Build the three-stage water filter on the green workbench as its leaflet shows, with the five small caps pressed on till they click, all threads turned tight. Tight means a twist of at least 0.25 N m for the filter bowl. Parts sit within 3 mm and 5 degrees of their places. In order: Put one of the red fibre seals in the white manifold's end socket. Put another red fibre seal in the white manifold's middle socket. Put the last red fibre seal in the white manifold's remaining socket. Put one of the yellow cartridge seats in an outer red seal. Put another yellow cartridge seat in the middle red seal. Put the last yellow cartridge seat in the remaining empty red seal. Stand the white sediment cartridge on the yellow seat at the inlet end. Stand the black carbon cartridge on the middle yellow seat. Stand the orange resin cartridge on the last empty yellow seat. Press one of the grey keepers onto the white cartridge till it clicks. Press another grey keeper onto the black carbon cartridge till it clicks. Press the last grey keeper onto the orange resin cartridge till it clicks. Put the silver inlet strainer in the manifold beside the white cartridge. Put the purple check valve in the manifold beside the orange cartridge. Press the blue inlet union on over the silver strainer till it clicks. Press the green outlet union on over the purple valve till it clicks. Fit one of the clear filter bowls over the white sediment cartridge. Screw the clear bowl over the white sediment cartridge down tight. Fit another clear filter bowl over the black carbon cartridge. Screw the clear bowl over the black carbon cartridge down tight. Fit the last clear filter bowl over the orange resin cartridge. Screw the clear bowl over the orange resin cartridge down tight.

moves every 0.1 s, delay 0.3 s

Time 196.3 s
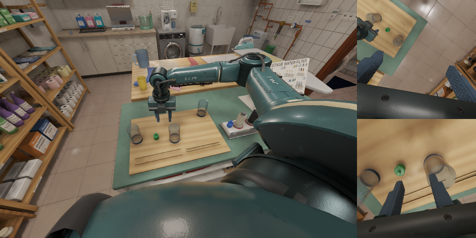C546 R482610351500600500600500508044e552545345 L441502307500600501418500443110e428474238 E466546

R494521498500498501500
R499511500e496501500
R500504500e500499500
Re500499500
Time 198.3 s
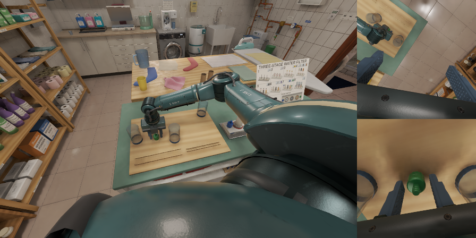C546 R473636350500600500598500520043e542556344 L441502307500600501418501443110e428474238 E466546

hold
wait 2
R501491501
R503480502
R509468507500497500500
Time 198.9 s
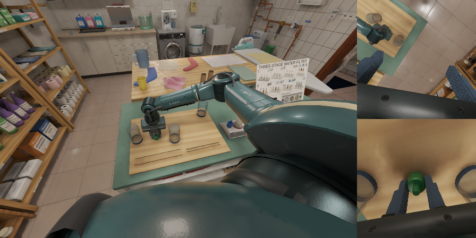C546 R473636350500600500598500520029e542556344 L441502307500600501418501443110e428474238 E466546

R517462513500494500500
R528463521500492499500
R535470527500490499500
R540477530500488500500
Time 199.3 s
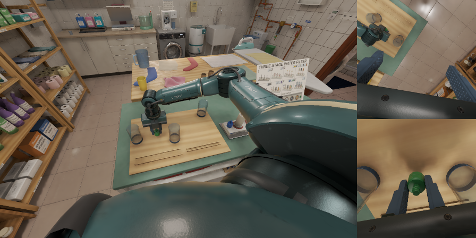C546 R476626352500600500597500523029e546553344 L441502307500600501418501443110e428474238 E466546

R543482530500486500500
R546484526500485500500
R549485523500484499500
R551485518500484499500
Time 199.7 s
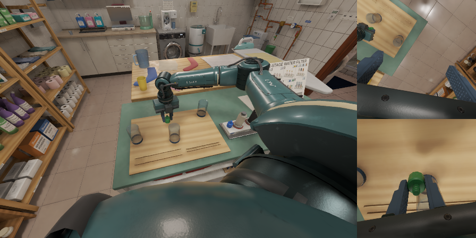C546 R491614363500600500592500538029e559546344 L441502307500600501418501443110e428474238 E466546

R552485514500484500500
R552484510500484500500
R552484507500484499500
R551485505500485499500
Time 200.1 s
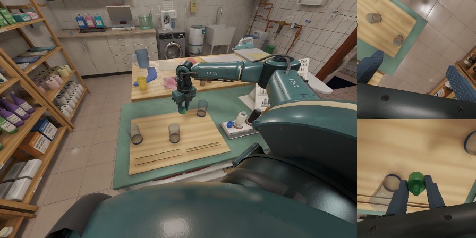C546 R515607372500600500579500561029e580542337 L441502307500600501418501443110e428474238 E466546

R548487503500486500500
R538490501500489500500
R527493500500492499500
R514496500
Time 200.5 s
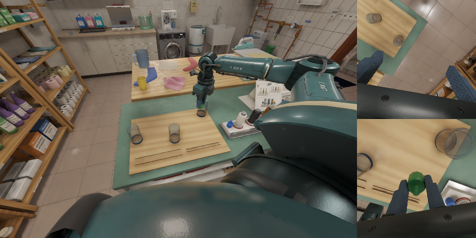C546 R534601374500600500565500576029e592540331 L441502307500600501418501443110e428474238 E466546

hold
hold
hold
B499498498
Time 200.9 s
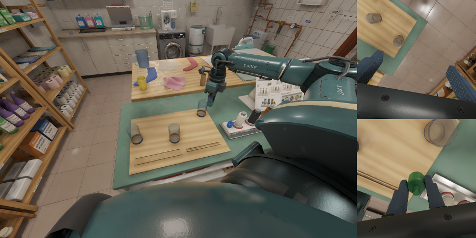C546 R544598374500600500558500582029e599540324 L441502307500600501418501443110e428474238 E466546

B498493492
B496485485
B494477477
R502501501499500501500 B493472472
B492469469
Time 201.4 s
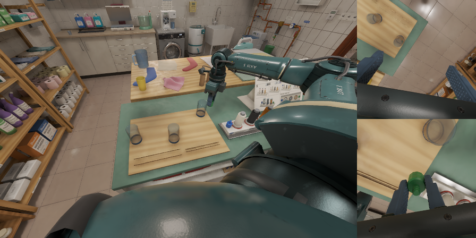C546 R544598374501600500558499582029e600540325 L441502307500600501418501443110e428474238 E466546

B491469469
B492471470
B493475475
B495481481
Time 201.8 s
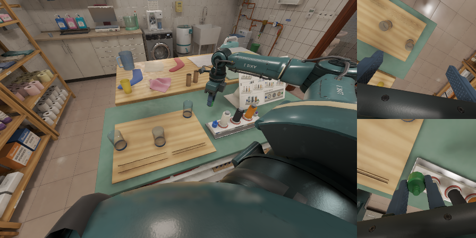C546 R544598374500600499558501582029e602540324 L441502307500600501418500443110e430474239 E466546

B497489489
hold
hold
hold
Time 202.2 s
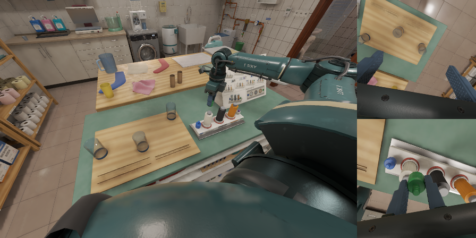C546 R544598374500600499558501582029e599540324 L441502307500600500418500443110e428474238 E466546

hold
hold
hold
hold
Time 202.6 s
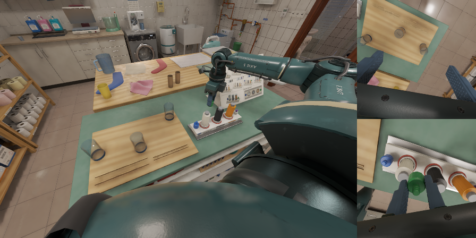C546 R544598374500600499558500582029e599540325 L441502307500600501418501443110e428474238 E466546

R513500505500496500500
R529501510500492500500
R543501514500489500500
R549500516500487500500
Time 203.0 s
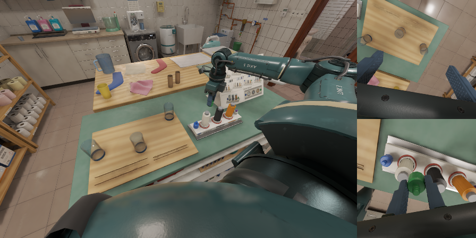C546 R544598374500600499558501582029e599540325 L441502307500600501418501443110e428474238 E466546

R552500517500486500500
R553501518501486500500
R554503518501486500500
R552507517500485499500
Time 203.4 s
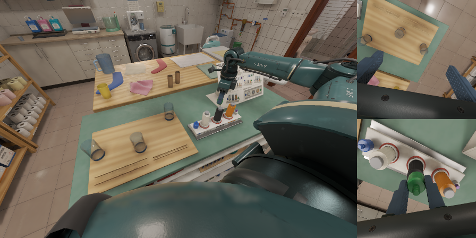C546 R560598379500600499545501589029e603540320 L441502307500600501418501443110e428474238 E466546

R544518515500485499500
R533528511500486499500
R520530507500491499500
R509525503
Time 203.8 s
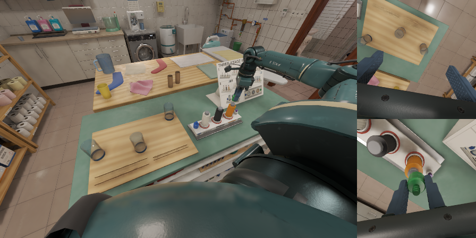C546 R585601387499600499522501598029e606540317 L441502307500600501418501443110e428474238 E466546

R502514501501499500500
hold
hold
hold
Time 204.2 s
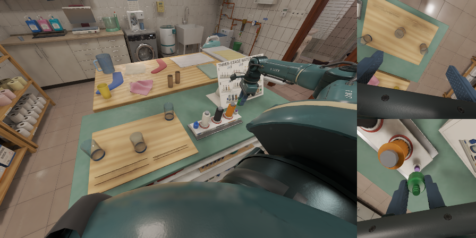C546 R593611390500600498512502599029e604541319 L441502307500600501418501443110e428474238 E466546

R500510500498500505500
R501519500496500509500
R502523501495500510500
R502522502496500508500
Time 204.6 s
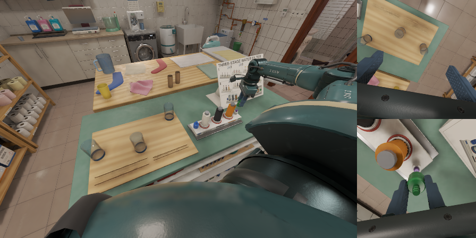C546 R593612390500600499511501599029e604541319 L441502307500600501418501443110e428474238 E466546

R501517501498500505500
R500511500
R499505500
R497502499
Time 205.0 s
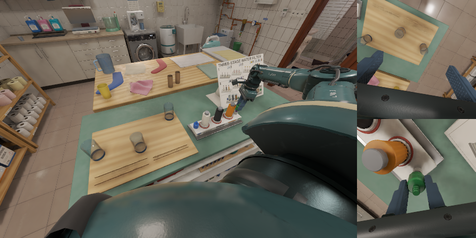C546 R593621390486599493510509599029e600544323 L441502307500600501418500443110e428474238 E466546

R498501498500500499500
R499501497501500498500
R499501498501500497500
R498502499502500495500
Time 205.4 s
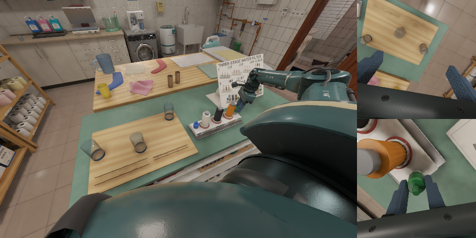C546 R593624390485599493510509599029e599545324 L441502307500600501418501443110e428474238 E466546

R498502499503500492500
R498502499504500491500
R499502499502500494500
hold
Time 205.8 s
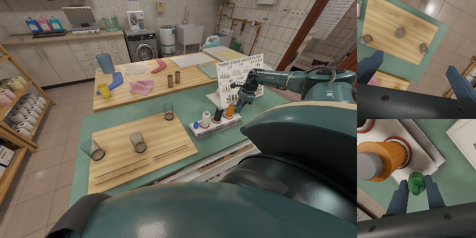C546 R593625390492600496511505599029e601544322 L441502307500600501418500443110e428474238 E466546

hold
hold
R499504499
R499508499
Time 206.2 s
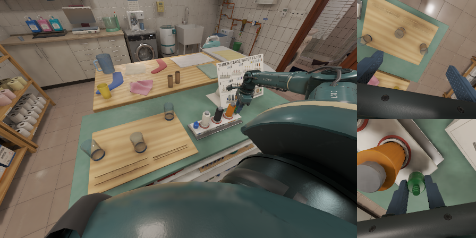C546 R593625390500600499511501599029e602544322 L441502307500600501418501443110e428474238 E466546

R499509499
R499509499
R499509499
hold
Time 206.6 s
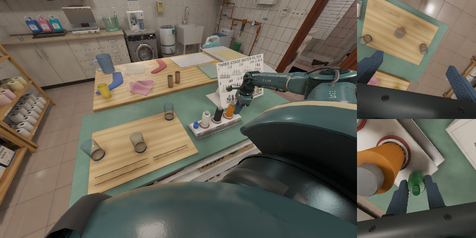C546 R593627390500600499512501599029e601544322 L441502307500600501418501443110e428474238 E466546

R499506499
R499503499
R499500499
R499497499
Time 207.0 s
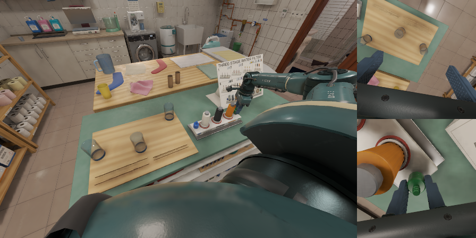C546 R593627391500600499512501599029e601545323 L441502307500600501418501443110e428474239 E466546

hold
hold
hold
R500499499500500500500
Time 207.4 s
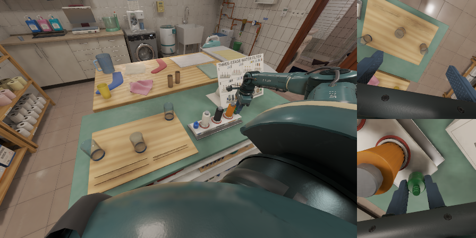C546 R593627390500600499512501599029e601544322 L441502307500600500418500443110e428474238 E466546

hold
hold
hold
R500500500
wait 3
R500500500500500500510
R500500500500500500509
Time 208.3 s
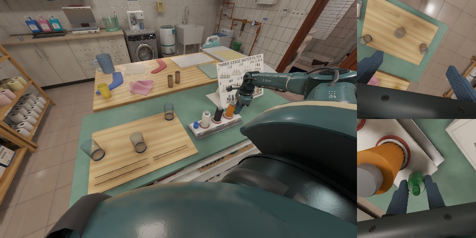C546 R593627390500600499512501599029e601544322 L441502307500600501418501443110e428474238 E466546

hold
hold
R500497500
R499488499
R499475499
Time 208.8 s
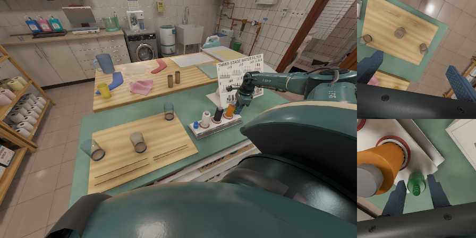C546 R593627390500600499512501599038e601544322 L441502307500600501418501443110e428474238 E466546

R498462499499499500500
R493454500499498500500
R480456500500494500500
R466464500500491500500
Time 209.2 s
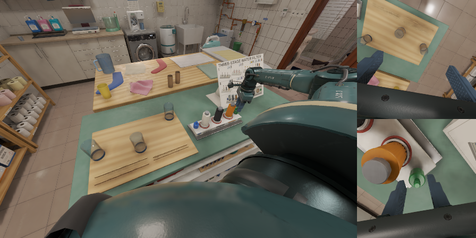C546 R592619390500600499511501599038e603543320 L441502307500600501418500443110e428474238 E466546

R454478499500489500500
R447491499499489500534
R445498499499489500500
R444500500500490501500
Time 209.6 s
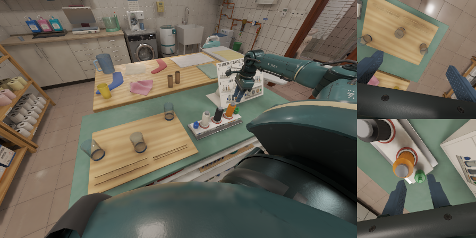C546 R582602390500600499502501600038e604541319 L441502307500600501418500443110e428474238 E466546

R444500499500490501500
R444500499500490500500
R444500499500490500500e473501520
R445500499500490500500e471500519
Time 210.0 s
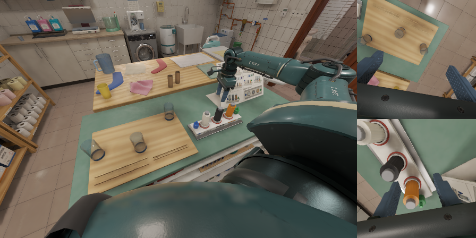C546 R556601390500600499484501599066e595542328 L441502307500600501418500443110e428474238 E466546

R445500499501490500500e468502519
R445500499501490500500e467502517
R445500499500490501500
R445500499500490501500
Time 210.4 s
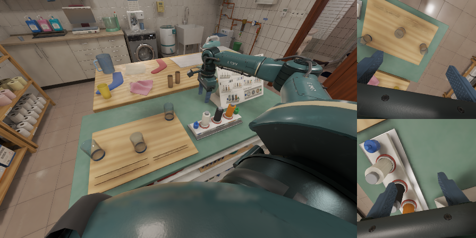C546 R535601390500600499471501596072e586543334 L441502307500600501418500443110e428474238 E466546

R445500499500489500500
R446501500501489500500
R449506500501490500500
R455512499501491500500
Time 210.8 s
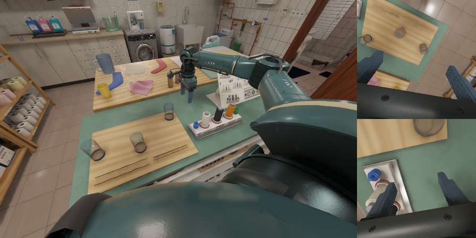C546 R511601389500600499457501590072e570544341 L441502307500600501418500443110e428474238 E466546

R470517499500492500500
R485518500500495501500
R496512500
hold
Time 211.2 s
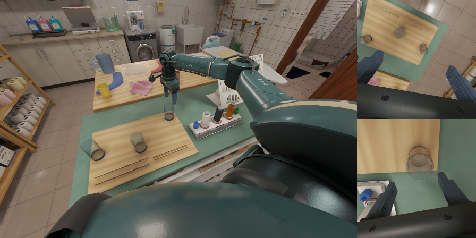C546 R490605389500600499444501583072e551546345 L441502307500600501418500443110e428474238 E466546

hold
hold
R501511501500499500500
R502521502501499500500
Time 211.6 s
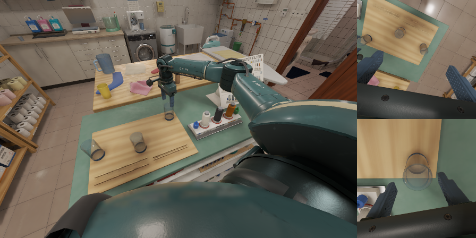C546 R488609389500600499442500581072e548548345 L441502307500600501418500443110e428474238 E466546

R503525502
R502522502
R501517500
R500511500
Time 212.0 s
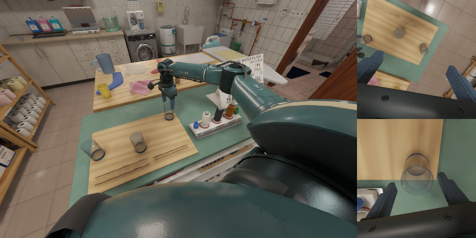C546 R489614390500600500441500581072e547550345 L441502307500600501418500443110e428474238 E466546

hold
hold
hold
R500500500500500500474
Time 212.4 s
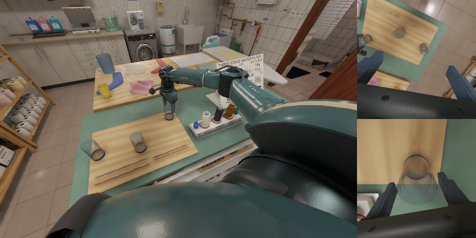C546 R489621390500600500441500581072e547553344 L441502307500600501418501443110e428474238 E466546

hold
hold
hold
hold
hold
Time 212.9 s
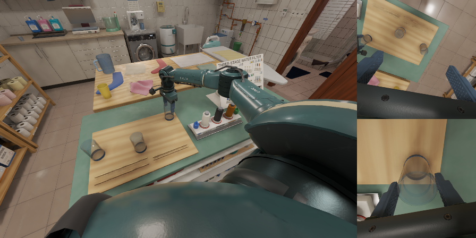C546 R489621390500600500441500581058e547553344 L441502307500600501418501443110e428474238 E466546

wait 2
R500492500
R500481500
R500466500
R503456499500499500500
R508451497500496500500
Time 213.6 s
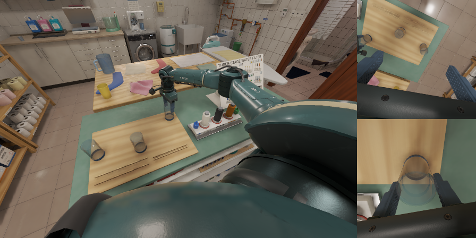C546 R489620390500600500441500581058e547553344 L441502307500600501418500443110e428474238 E466546

R513451494499492500500
R517458492499488500500
R521468491500485500500
R523477490500482499500
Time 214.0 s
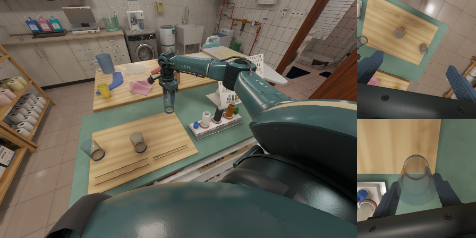C546 R491603390500600501439499579058e551545345 L441502307500600501418501443110e428474238 E466546

R524482490500481500500
R526487489499482500500
R529491487499482500500
R531495486500481500500
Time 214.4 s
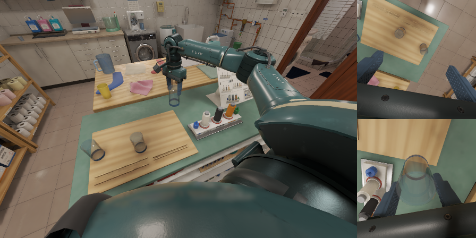C546 R499588386499600501423499564058e561540344 L441502307500600501418501443110e428474238 E466546

R533497486500481500500
R534499485499482499500
R534500485499482499500
R534501485500481500500
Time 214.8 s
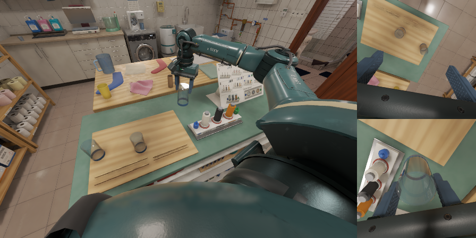C546 R513584379499600500407499537058e577539339 L441502307500600501418501443110e428474238 E466546

R534501485500481500500
R533501486499483500500
R529502488499484500500
R522503491500487500500
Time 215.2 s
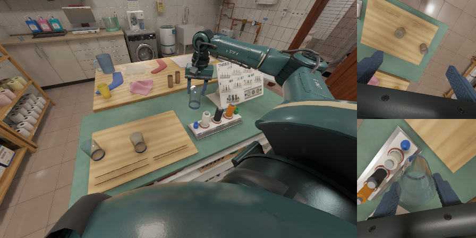C546 R526584374499600500401499513058e588539333 L441502307500600501418501443110e428474238 E466546

R514504494500491500500
R507502497
hold
R500500500500499499500
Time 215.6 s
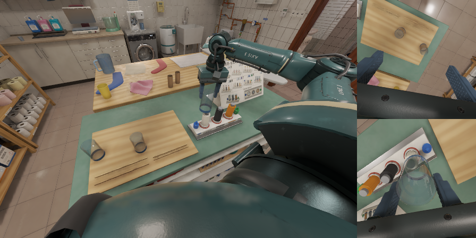C546 R538585368499600499401499489058e598539325 L441502307500600501418501443110e428474238 E466546

hold
R500500500500500500500
R500502500
R502511501
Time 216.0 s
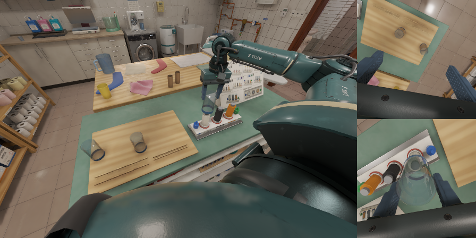C546 R540585367499600499401499485058e599539324 L441502307500600501418501443110e428474238 E466546

R503522502
R503529501
R501533500
R500533500
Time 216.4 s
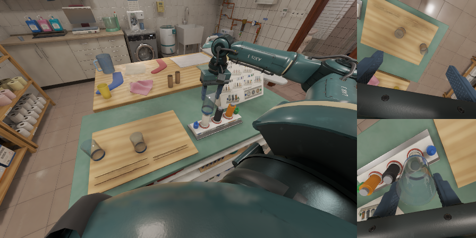C546 R540587368499600499401499485058e600539324 L441502307500600501418501443110e428474238 E466546

R500532500
R500526500
R500519500
R500512500
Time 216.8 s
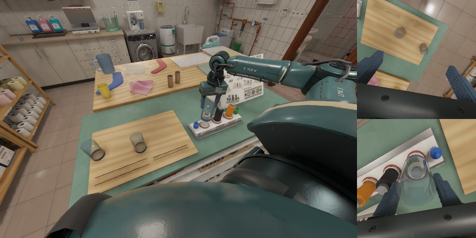C546 R541601368500600499401500485058e600541324 L441502307500600501418501443110e428474238 E466546

R500507500
R500503500
R500501500
hold
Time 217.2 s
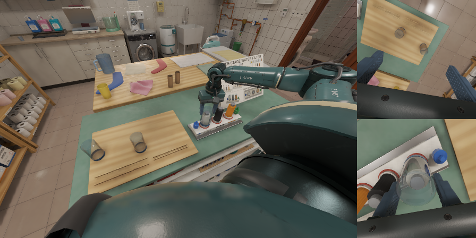C546 R541610368500600499401499485058e599543324 L441502307500600501418500443110e428474238 E466546

hold
R501501500500503500500
R501501500500520500500
R501501500499538500500
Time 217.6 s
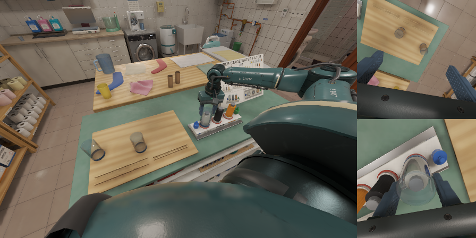C546 R541610368500600499401500485058e599543324 L441502307500600501418501443110e428474238 E466546

R501501500499547500500
R501501500499549500500
R500501500499548500500
R500501500499548500500
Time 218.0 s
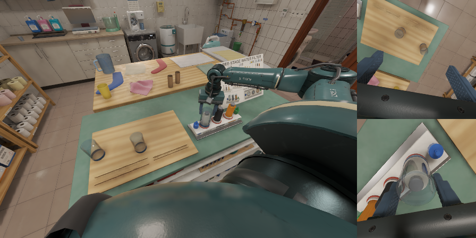C546 R541611368500600499402500522058e599543324 L441502307500600501418501443110e428474238 E466546

R500501500499549500500
R500501500498549500500
R499501501498548500500
R499501501498548500500
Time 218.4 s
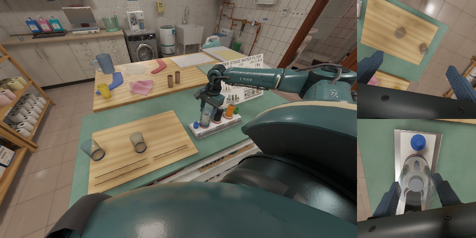C546 R541611368500600500441500581058e599544324 L441502307500600501418501443110e428474238 E466546

R499501501498548500500
R499501502498549500500
R499501502497549501500
R499501502497548501500
